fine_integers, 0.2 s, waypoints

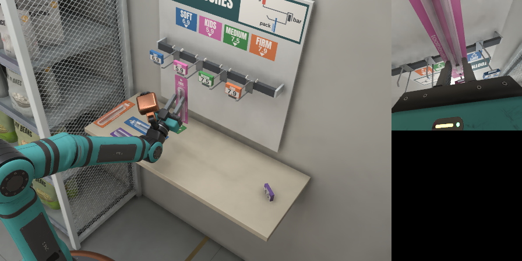R 645 206 249, 83 39 41, -42 91 -1, 25. Camera -11 -777 1111, 46 61 -65, 82 -58 4
64516,20554,24911,-2614,11322,3829,2497

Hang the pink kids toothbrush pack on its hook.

65096,20655,25011,-2574,11351,3800,2153
